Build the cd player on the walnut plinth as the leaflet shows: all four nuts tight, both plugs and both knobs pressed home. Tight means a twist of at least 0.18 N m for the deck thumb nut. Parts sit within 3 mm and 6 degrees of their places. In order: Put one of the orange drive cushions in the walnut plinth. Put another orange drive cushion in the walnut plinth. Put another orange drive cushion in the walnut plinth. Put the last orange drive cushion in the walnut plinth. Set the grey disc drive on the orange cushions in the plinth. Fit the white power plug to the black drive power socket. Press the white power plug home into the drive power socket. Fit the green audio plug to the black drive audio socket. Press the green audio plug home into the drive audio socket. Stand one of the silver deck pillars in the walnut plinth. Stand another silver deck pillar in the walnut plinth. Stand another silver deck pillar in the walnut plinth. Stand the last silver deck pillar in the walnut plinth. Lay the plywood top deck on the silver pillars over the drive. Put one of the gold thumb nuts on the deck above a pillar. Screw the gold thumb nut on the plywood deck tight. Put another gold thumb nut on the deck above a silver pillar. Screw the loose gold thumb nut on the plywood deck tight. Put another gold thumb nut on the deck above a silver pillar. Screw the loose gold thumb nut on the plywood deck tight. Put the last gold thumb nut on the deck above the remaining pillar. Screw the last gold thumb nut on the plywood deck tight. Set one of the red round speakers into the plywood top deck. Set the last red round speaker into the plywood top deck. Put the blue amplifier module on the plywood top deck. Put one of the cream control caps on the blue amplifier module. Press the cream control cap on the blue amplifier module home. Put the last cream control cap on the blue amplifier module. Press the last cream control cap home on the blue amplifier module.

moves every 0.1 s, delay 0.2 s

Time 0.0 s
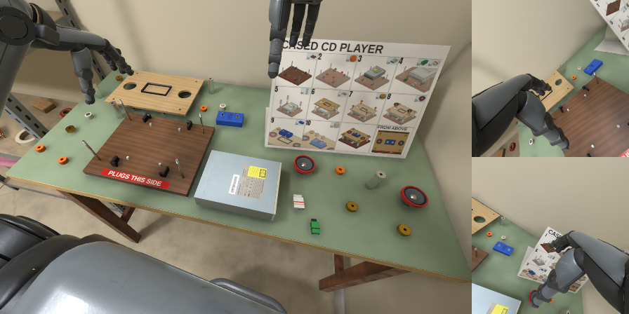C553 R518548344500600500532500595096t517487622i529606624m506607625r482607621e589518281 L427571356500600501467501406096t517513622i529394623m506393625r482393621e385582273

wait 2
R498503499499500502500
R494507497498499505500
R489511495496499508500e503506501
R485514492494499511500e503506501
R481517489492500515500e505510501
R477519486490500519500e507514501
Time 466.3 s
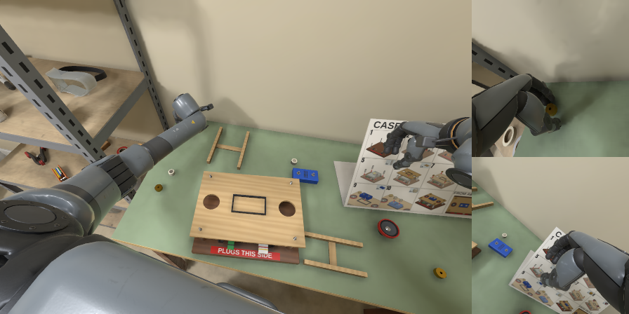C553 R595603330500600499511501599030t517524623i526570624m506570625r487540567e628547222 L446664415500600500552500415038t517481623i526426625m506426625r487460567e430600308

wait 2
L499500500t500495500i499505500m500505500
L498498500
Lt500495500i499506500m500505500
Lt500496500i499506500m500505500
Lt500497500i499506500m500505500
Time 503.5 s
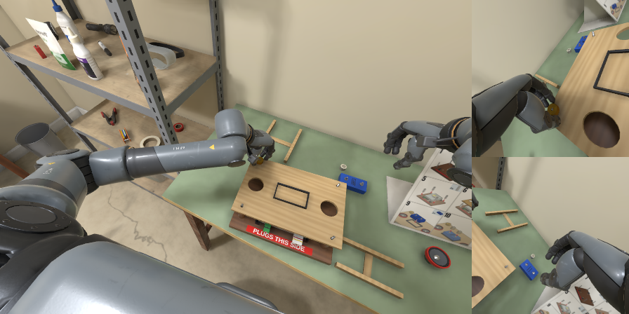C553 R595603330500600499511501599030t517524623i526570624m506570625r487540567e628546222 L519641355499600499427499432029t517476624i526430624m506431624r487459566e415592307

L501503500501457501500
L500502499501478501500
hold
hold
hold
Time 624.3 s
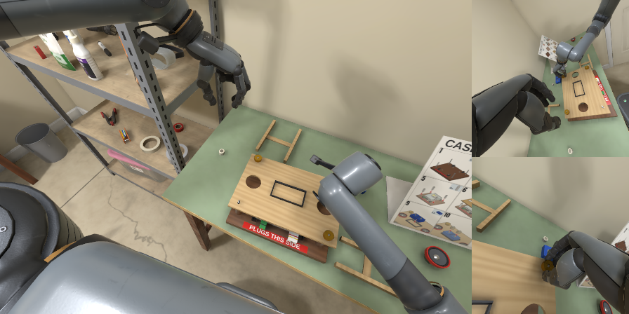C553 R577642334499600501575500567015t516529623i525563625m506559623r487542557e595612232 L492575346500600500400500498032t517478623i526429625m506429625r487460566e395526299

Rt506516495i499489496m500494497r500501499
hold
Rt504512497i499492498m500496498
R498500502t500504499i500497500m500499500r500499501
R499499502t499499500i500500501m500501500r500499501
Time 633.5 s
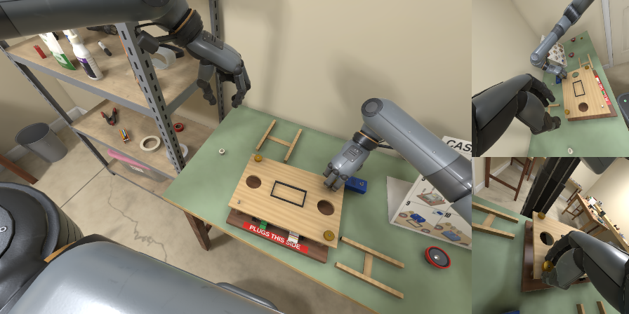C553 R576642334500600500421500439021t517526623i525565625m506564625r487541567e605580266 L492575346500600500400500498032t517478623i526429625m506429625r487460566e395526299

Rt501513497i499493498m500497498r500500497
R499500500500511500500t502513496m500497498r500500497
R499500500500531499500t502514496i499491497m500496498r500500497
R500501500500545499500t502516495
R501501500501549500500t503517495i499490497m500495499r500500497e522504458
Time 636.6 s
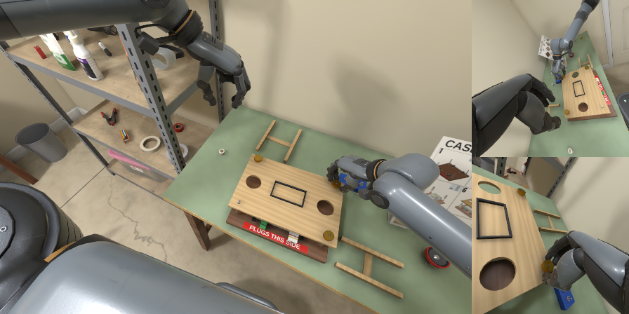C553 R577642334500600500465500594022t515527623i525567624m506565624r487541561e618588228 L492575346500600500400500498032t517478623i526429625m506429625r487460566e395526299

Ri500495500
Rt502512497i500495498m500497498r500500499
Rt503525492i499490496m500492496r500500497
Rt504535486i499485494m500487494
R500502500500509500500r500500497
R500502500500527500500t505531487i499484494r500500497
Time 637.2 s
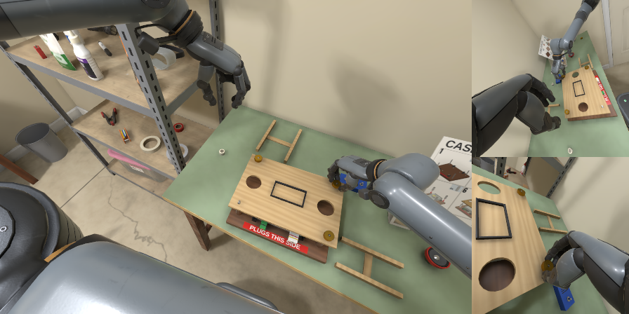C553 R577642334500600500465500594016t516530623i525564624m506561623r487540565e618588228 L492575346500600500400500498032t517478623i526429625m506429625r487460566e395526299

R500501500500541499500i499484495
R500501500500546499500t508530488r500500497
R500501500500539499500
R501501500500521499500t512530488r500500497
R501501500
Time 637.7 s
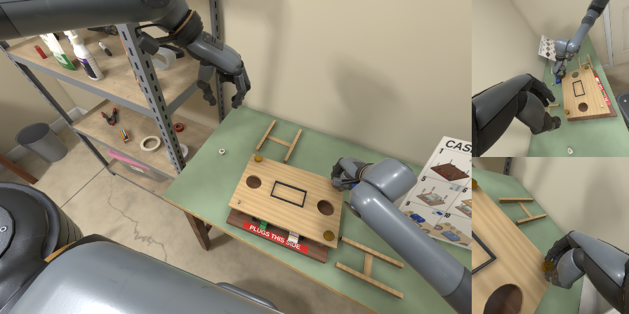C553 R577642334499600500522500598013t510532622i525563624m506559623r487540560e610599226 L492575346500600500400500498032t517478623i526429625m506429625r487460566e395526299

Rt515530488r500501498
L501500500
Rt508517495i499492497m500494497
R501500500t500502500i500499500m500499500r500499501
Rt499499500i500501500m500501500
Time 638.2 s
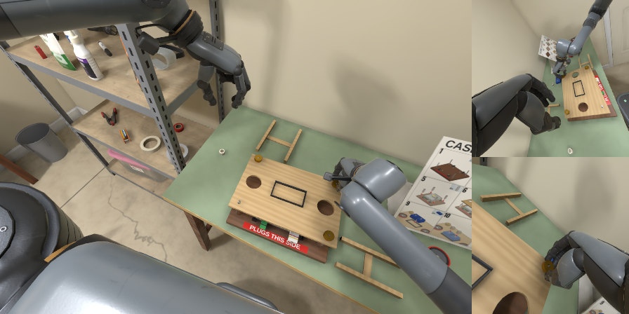C553 R577642334500600500532500595013t511531622i525563624m506559623r487541558e607603227 L492575346500600500400500498032t517478623i526429625m506429625r487460566e395526299

Rt499499500i500501500m500502500
R502495498500502500500t500499500i500502500m500502500
R506484493500503500500t500498499i500502500m500503500
R515481485500506500500t502492500i501507500m500509500r500500503
R528491473500511500500t505490501i501511500m500512501r500500505
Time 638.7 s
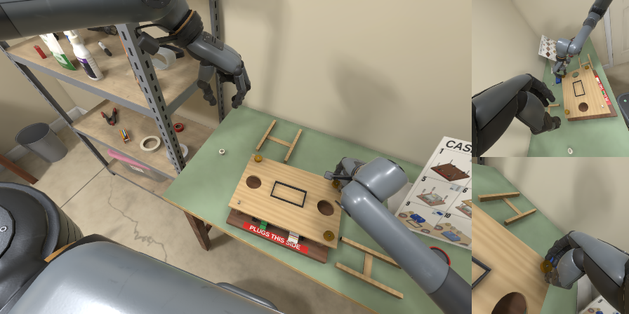C553 R577640333500600500534500594019t509529623i525567625m506562624r487540559e607603227 L492575346500600500400500498032t517478623i526429625m506429625r487460566e395526299

R537501464500515500500t506492501i501508500r500500505
R539505461500516500500i500503500r500500505
R539506461500517500500t503499500
R539506462500517499500m500501500e501488462
R539507461499517499500r500500501e500486463
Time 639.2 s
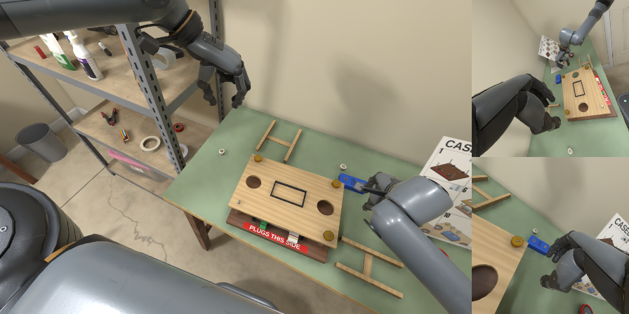C553 R595638317499600501555500583039t515519623i526575625m506574625r487540565e610599212 L492575346500600500400500498032t517478623i526429625m506429625r487460566e395526299

R539507461499517499500
R539507461500518500500
R538507461500518500500
R537508461499518499500
R537509461499519499500e490493475
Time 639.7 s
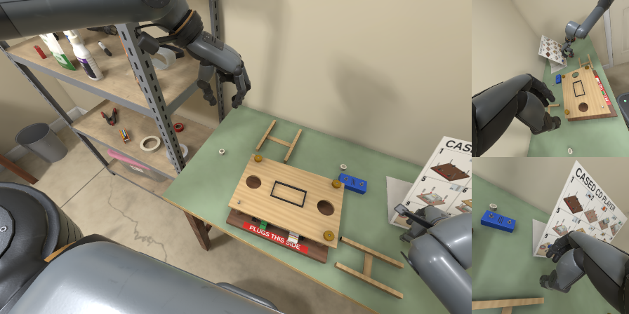C553 R616642296499600501579500561039t516519623i526575625m506574625r487540566e608593191 L492575346500600500400500498032t517478623i526429625m506429625r487460566e395526299

R537509460500519499500e489493477
R537509459500518499500e487495479
R536508459499518500500e487496481
R536508459499517500500e488496484
R536508459500515499500e489496485
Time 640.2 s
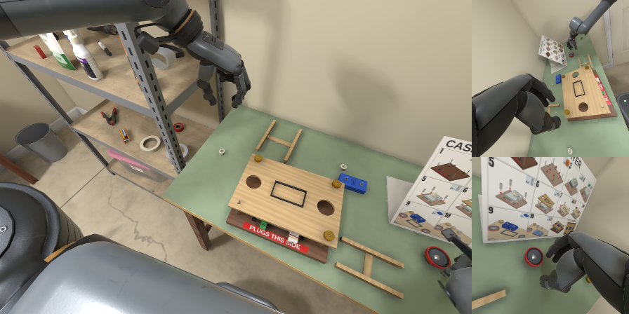C553 R637646274500600500595500530039t516519623i526575625m506575625r487540566e602589177 L492575346500600500400500498032t517478623i526429625m506429625r487460566e395526299

R536507459500514499500e490496486
R536507459500513500500e491496489
R536506459499512500500e492496491
R536506458499511499500e494497493
R536507459500511499500e496497494
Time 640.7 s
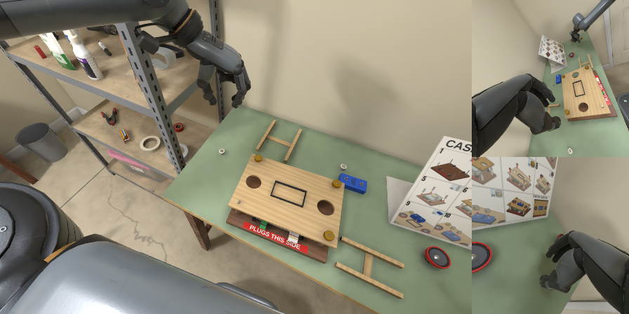C553 R659651250499600500600501501039t516519623i526575625m506575625r487540566e595586168 L492575346500600500400500498032t517478623i526429625m506429625r487460566e395526299

R533506462500510499500
R529506466500509499500
R521505476500506500500
R510502489499503500500
hold
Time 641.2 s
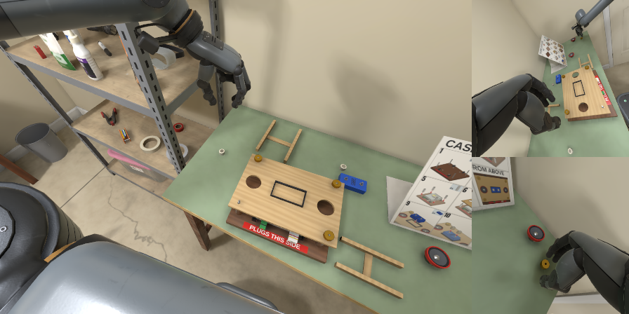C553 R675654232500600501599500485039t516519623i526575625m506575625r487540566e594586166 L492575346500600500400500498032t517478623i526429625m506429625r487460566e395526299

hold
hold
R500500500
R504506499
R511519499
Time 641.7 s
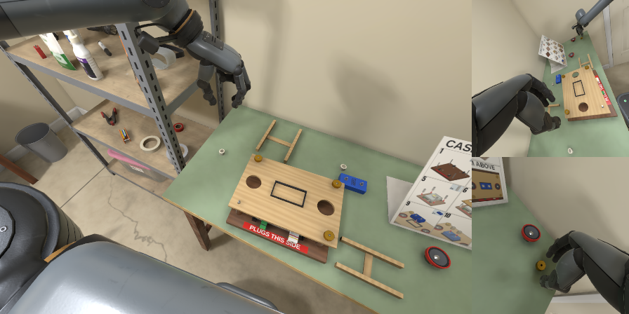C553 R677654230500600500599500483039t516519623i526575625m506575625r487540566e594586167 L492575346500600500400500498032t517478623i526429625m506429625r487460566e395526299

R513527499 L500500500
R509528499e504510511
R504522499e502507507
R500510499e500503503
R498506499
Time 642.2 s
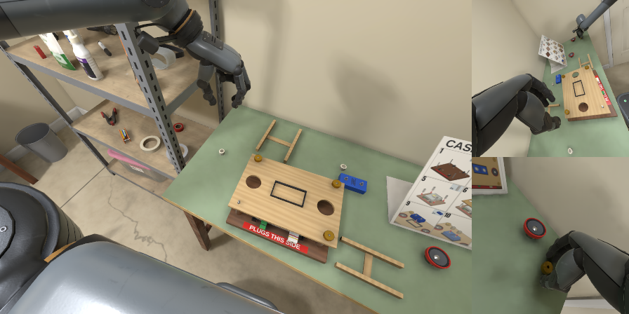C553 R681665230500600500599500483039t516519623i526574624m506575625r487540566e595590171 L492575346500600500400500498032t517478623i526429625m506429625r487460566e395526299

Rt501499501
hold
R499504500t501504500i500496500m500495500
R497500500i500496500
R497498501t501505500m500495500
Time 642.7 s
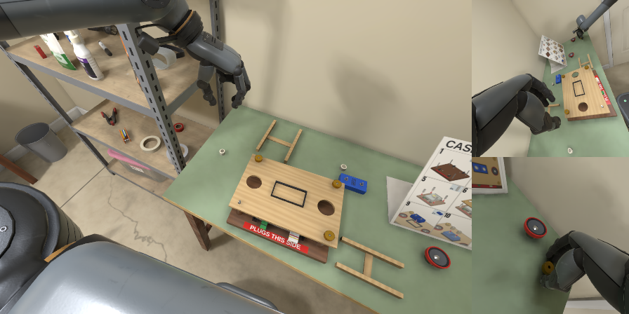C553 R682666230500600500599500484038t516520623i526575625m506574625r487540566e597590172 L492575346500600500400500498032t517478623i526429625m506429625r487460566e395526299

Ri500495500m500495500
Rt500503500i500496500m500495500
Rt500503500i500496500m500495500
Rt500504500i500495500m500495500
Ri500496500m500495500
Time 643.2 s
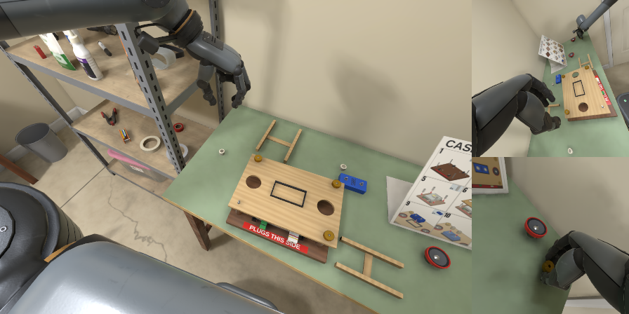C553 R680665230500600500599500483025t517525623i525568625m506566625r487540566e596590171 L492575346500600500400500498032t517478623i526429625m506429625r487460566e395526299

R500501500t500504500i500495500m500495500
Rt500499500i500495500m500500499
Rt500501500i500499500m500498499
Rt500507498i500498499m500496498
Rt501513497i500497498m500494498r500500497
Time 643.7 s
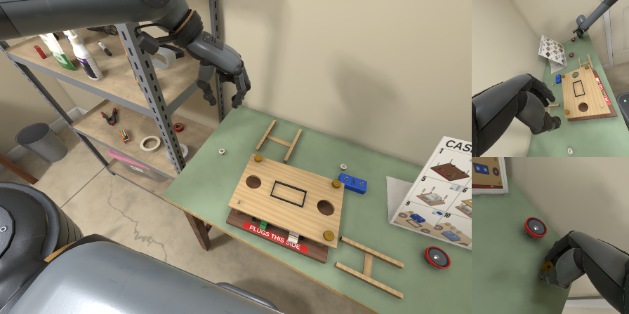C553 R680665230500600500599500483020t517526624i525563625m506563625r487540566e596590171 L492575346500600500400500498032t517478623i526429625m506429625r487460566e395526299

Rt501513497i500496499
Rm500494498r500500497
R501494503500499500500r500500497
R502481509500496500500t501510497r500500497
R505472518500491500500
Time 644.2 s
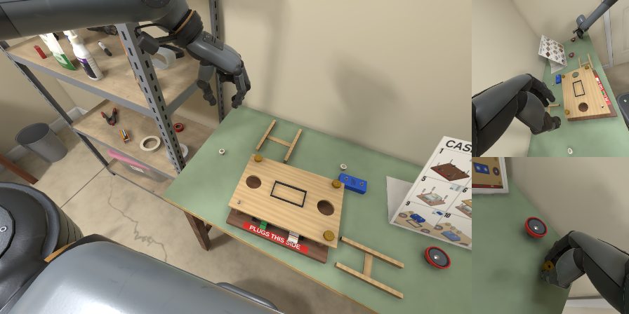C553 R680665230500600500599500484017t517529623i525563625m506562625r487540563e596590171 L492575346500600500400500498032t517478623i526429625m506429625r487460566e395526299

R508472528500486500500r500500497
R509476535500483500500e519485508
R509478538500481500500e520484510
R508479537500481501500t501511498i500494498r500501498e519485511
R506479535500481501500t501512497m500493497e517485511
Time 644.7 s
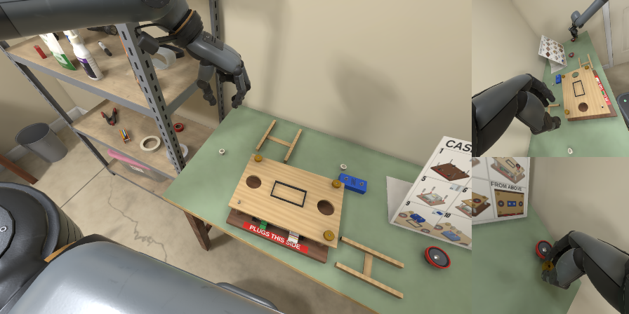C553 R684652244500600500600500506017t517529623i525564625m506562625r487540559e602584173 L492575346500600500400500498032t517478623i526429625m506429625r487460566e395526299

R505480534501481500500t501514497i499493498m500492497e516486512
R504481533501481500500t502515496r500501499e515485512
R503482533500481500500r500502499e515485513
R501483532500481500500e514484513
R500483531500481501500
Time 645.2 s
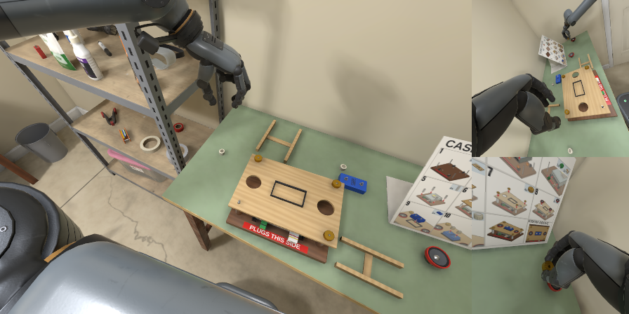C553 R686641263500600500591500541017t517529623i525563625m506562625r487541557e611576179 L492575346500600500400500498032t517478623i526429625m506429625r487460566e395526299

R499484529500482501500
R498485528501482500500
R496486527501481500500
R494487525500481500500
R492488525500481500500
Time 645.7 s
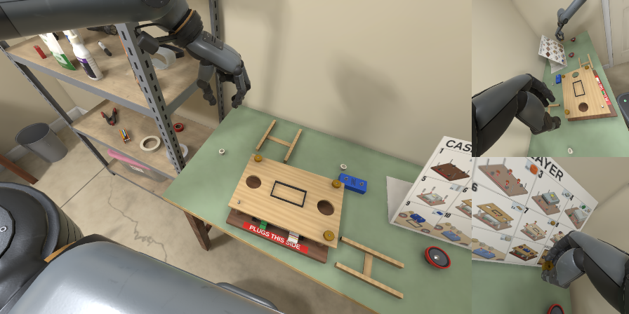C553 R685633279500600500571500571017t517529623i525563625m506562625r486543556e618568188 L492575346500600500400500498032t517478623i526429625m506429625r487460566e395526299

R490489524500481500500t501513496
R488490521500481501500t501511497i500494498m500494498
R486491520500481501500t501513497m500493498
R484493518500482500500t501511497m500494498
R481495516500482500500t501510498i500495499
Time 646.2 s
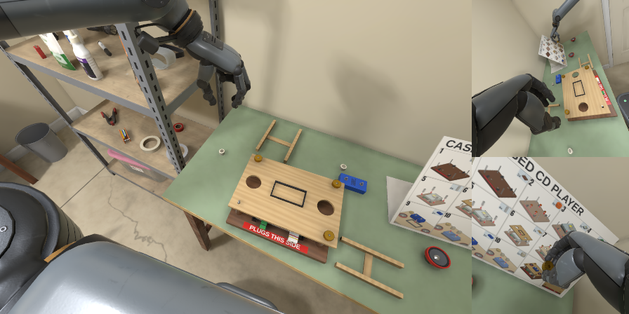C553 R680627292500600500541500591017t517529623i525563624m506562625r486543556e622565195 L492575346500600500400500498032t517478623i526429625m506429625r487460566e395526299

R478497514500481501500
R476497513500481501500
R474498512500481500500t501511497
R472500510500481500500
R469501508500481501500
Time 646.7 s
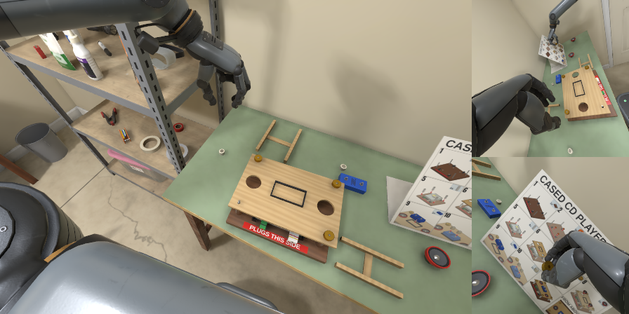C553 R669625300500600500507500600017t517529624i525563625m506562625r486543556e623567200 L492575346500600500400500498032t517478623i526429625m506429625r487460566e395526299

R467501507500481501500
R465502507500481501500
R463503505500481501500
R462504504500482500500e500501501
R460505503500482500500
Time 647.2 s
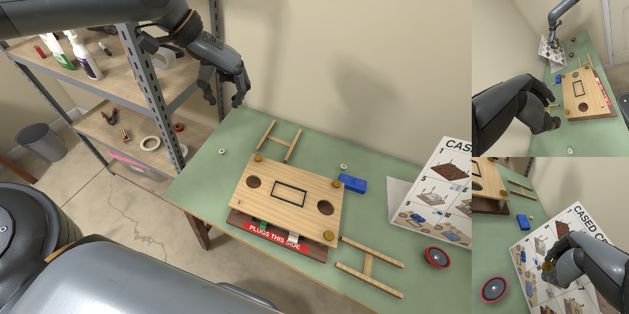C553 R651625304500600500471500596017t517529624i525563625m506562625r486543556e623570202 L492575346500600500400500498032t517478623i526429625m506429625r487460566e395526299

R458505503500481501500
R456505503500481501500
R456506502500481501500
R455505502500481501500
R453505502500481501500t501513496i500494497m500493497
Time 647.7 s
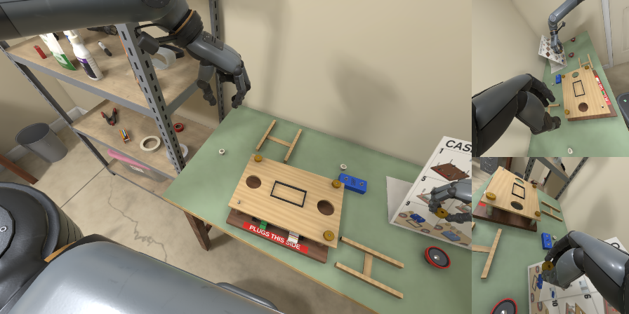C553 R628628306501600500440500580017t517529624i525563625m506562625r486543556e622572203 L492575346500600500400500498032t517478623i526429625m506429625r487460566e395526299

R452505502500482500500
R452505502500482500500i500494498
R451505503500481501500t501511497i500495499m500494498e500508515
R451504503500481501500t501510498m500495498
R451503504500481500500t501511497m500494497
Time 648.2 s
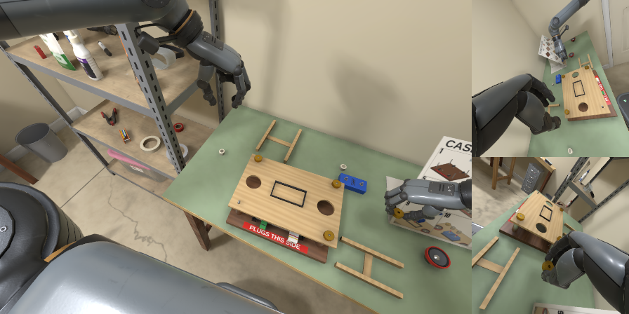C553 R602631307501600500416500554017t517529623i525563624m506562625r486543556e622577207 L492575346500600500400500498032t517478623i526429625m506429625r487460566e395526299

R450503505500481500500i500494498
R449503506500482501500t501513496
R449502506500482501500
R450501506500481501500
R451501507500481500500t502514496i499493498m500493497
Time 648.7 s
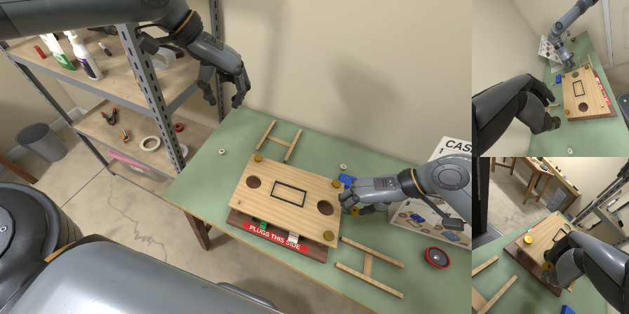C553 R575634309500600500402500521017t517529623i525563624m506562624r486543556e620584219 L492575346500600500400500498032t517478623i526429625m506429625r487460566e395526299

R450500508500481500500t502512497i500494499m500493498
R449500508500482500500t502514496i499493498
R450500508500482501500m500492497
R450499509500481501500
R449499510500481501500
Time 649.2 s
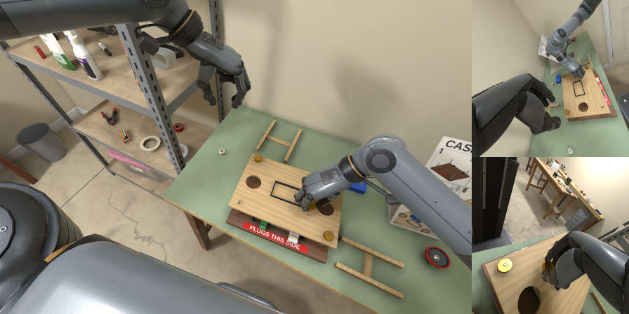C553 R547634312501600500401501485017t517529623i525563624m506562625r486543556e613591239 L492575346500600500400500498032t517478623i526429625m506429625r487460566e395526299

R449499510500482500500
R450499510501482500500
R449499511501481501500
R452500510500482501500
R458501509500485500500
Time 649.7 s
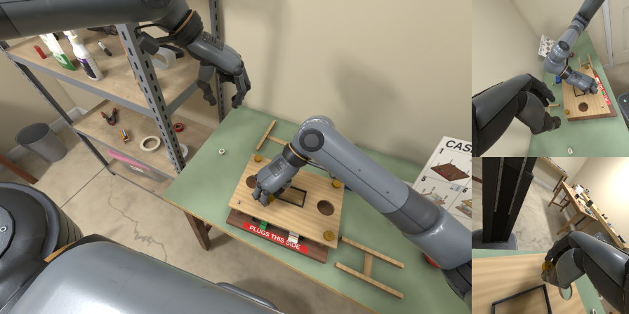C553 R520634317500600500413500451016t517529623i525563624m506562625r486543556e598594262 L492575346500600500400500498032t517478623i526429625m506429625r487460566e395526299

R470502507501489500500
R486501503
R497499500
R501499500t501512497i500494499m500494498
Rt501510498i500495499m500495498
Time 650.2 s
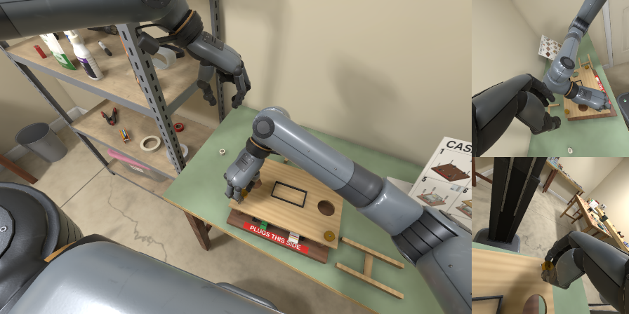C553 R504634320501600500424501435016t517529623i525563624m506562625r486543556e582592276 L492575346500600500400500498032t517478623i526429625m506429625r487460566e395526299

hold
hold
R496504494500500501500
R494508490
R495508492500500501500
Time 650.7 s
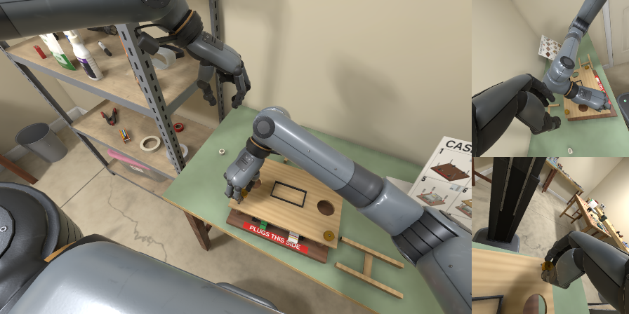C553 R503634320500600501424500435017t517529624i525563625m506562625r486543556e582592276 L492575346500600500400500498032t517478623i526429625m506429625r487460566e395526299

R495506496
R496505499
R497505500
R499504500
R500503500
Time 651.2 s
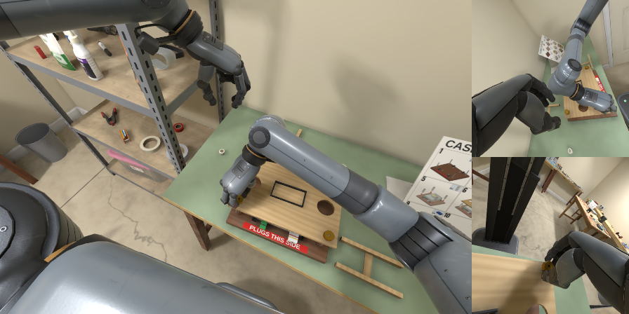C553 R500638318499600501424499435017t517529624i525563625m506562625r486543556e581595275 L492575346500600500400500498032t517478623i526429625m506429625r487460566e395526299

Rt501512496m500494497
R500501500t501511497m500495498
hold
hold
R500504500
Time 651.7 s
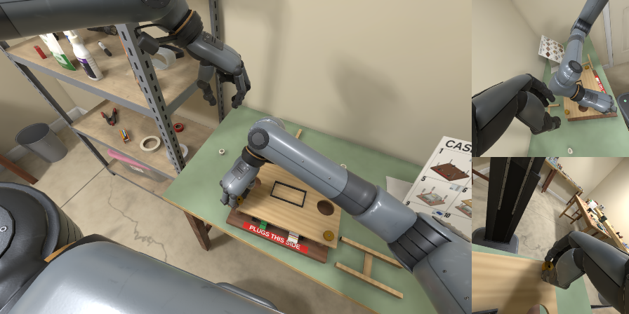C553 R500640318499600501424499435017t517529623i525563625m506562625r486543556e580595275 L492575346500600500400500498032t517478623i526429625m506429625r487460566e395526299

R500507500
R500506500
hold
Rt501513497i500494498m500495498
Rt502515496i500493498m500494498
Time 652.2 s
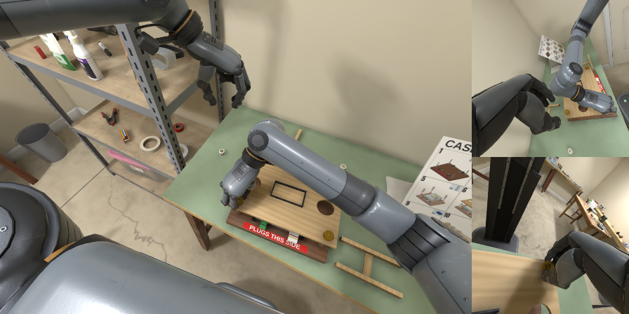C553 R500641318498600501424499435017t517529623i525563624m506561624r486543556e580595275 L492575346500600500400500498032t517478623i526429625m506429625r487460566e395526299

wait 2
R500502501500522499500t502518494i499492497m500493497
R500502502499545498500t502519494i499491497m500492497
R501501501500555499500m500493497
R501502501501556499500
R500502501500555500500e507526457
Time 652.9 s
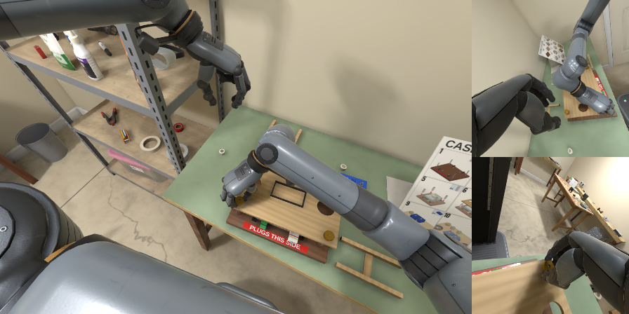C553 R501641318500600500404500472016t517529623i525563624m506560624r486543556e585599269 L492575346500600500400500498032t517478623i526429625m506429625r487460566e395526299

R500502501500555500500
R500502500501555499500
R500502500501555499500e469530461
R500502500501556499500
R500501499501556499500
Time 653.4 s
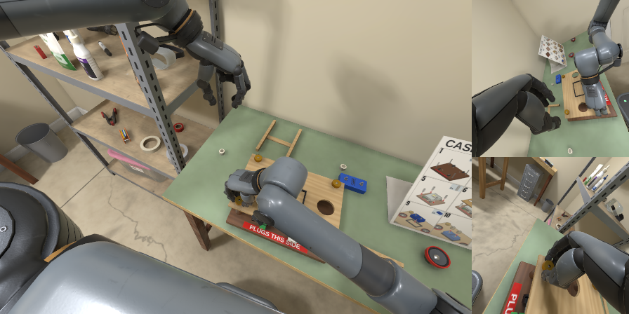C553 R501641318500600499426501567016t517529623i525563624m506561624r486543556e586612247 L492575346500600500400500498032t517478623i526429625m506429625r487460566e395526299

R501501499501555499500e461513492
R501501499501555499500e461507503
R500501499501555499500
R500500499500552499500e451501507
R500500499500533499500
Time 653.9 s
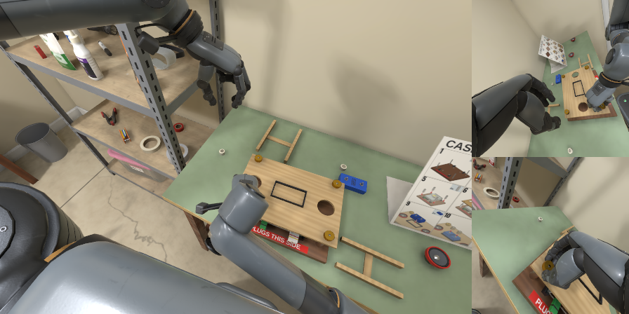C553 R501641318499600500519500598016t517530623i525563624m506561624r486543556e565622237 L492575346500600500400500498032t517478623i526429625m506429625r487460566e395526299

R500500499500512499500
hold
Rt502514496i499491498m500493498
Rt501512497i500493498m500494498
Rt500504499i500497499m500498499
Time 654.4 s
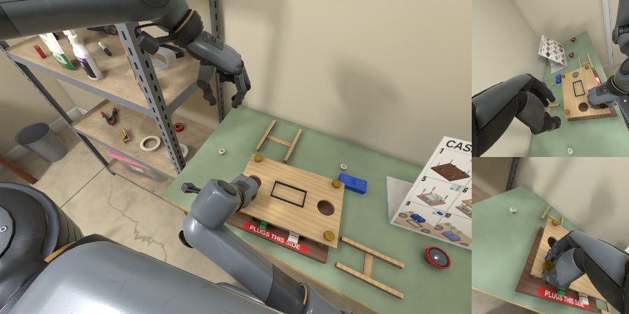C553 R501641318500600500555500583016t517530623i525563624m506561624r486543556e551622239 L492575346500600500400500498032t517478623i526429625m506429625r487460566e395526299

R501499499t500499500i500500499m500500499
Rt500499500i500501500m500501500
R501499499500497500500t500498500i500502500m500502500
R500498500500478500500t500498500i500502500m500502500e525500501
R500497501500457500500t500496500i500503500m500504500
R501497501499447501500t500497500m500504500
R502499501499445501500m500502500e555488504
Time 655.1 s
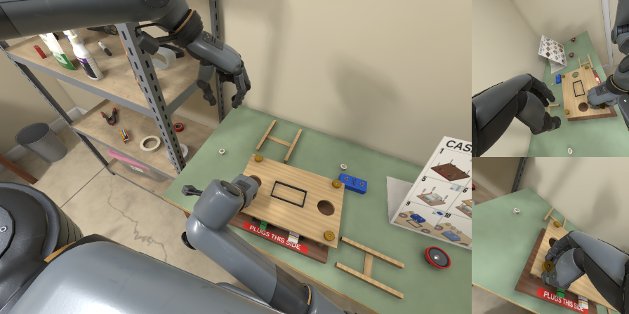C553 R502641318500600500543500590022t517527623i525566624m506564625r486543556e556622239 L492575346500600500400500498032t517478623i526429625m506429625r487460566e395526299

R501500501500445501500m500503500r500498504
R500500501499445501500r500499505
R499499501499445501500i500501500r500500506
R499499501499445502500r500499506
R500499501499446502500r500499505
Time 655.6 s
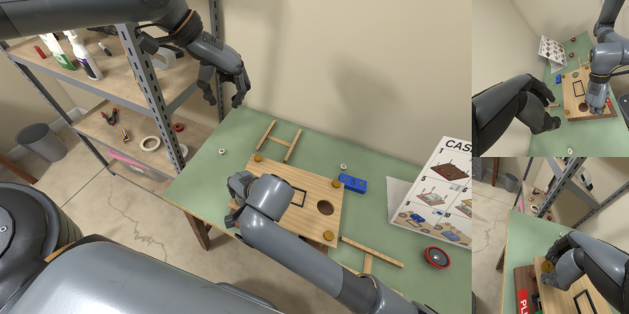C553 R501640318501600500447501585028t517524623i525569625m506569625r487541559e582615244 L492575346500600500400500498032t517478623i526429625m506429625r487460566e395526299

R501499502499446502500
R500499502499445501500r500500502e499469542
R499500501499445501500
R498501500498445501500
R499502500498449501500
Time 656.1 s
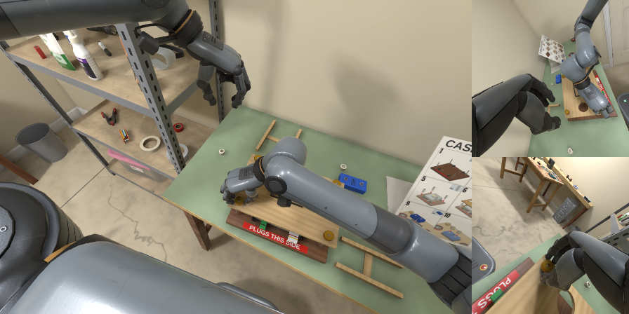C553 R501640318501600501400501499029t517524623i526570625m506569625r487541566e593597264 L492575346500600500400500498032t517478623i526429625m506429625r487460566e395526299

R499501500499468501500
R499500500499488500500
hold
hold
hold
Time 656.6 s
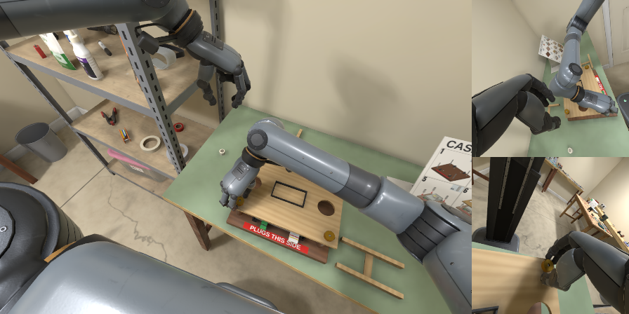C553 R501641318500600500424500434029t517524623i526570625m506569625r487541567e583590278 L492575346500600500400500498032t517478623i526429625m506429625r487460566e395526298

R500500500
Rt500504500i500495500m500494500
hold
hold
Rt500503500i500495500m500496499
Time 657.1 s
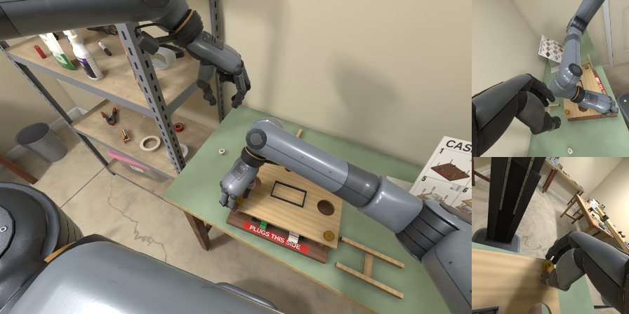C553 R501641318500600500424500435027t517525623i526569625m506569625r487541567e582590278 L492575346500600500400500498032t517478623i526429625m506429625r487460566e395526299

Ri500500499m500497500
Rt500499500i500499500m500499500
Rt501506499i500496499m500497499r500500499
Rt501513496i499492498m500494497r500500497
R500501500501512500500
R500501499501534500500t501512497i499492498m500494498r500500497
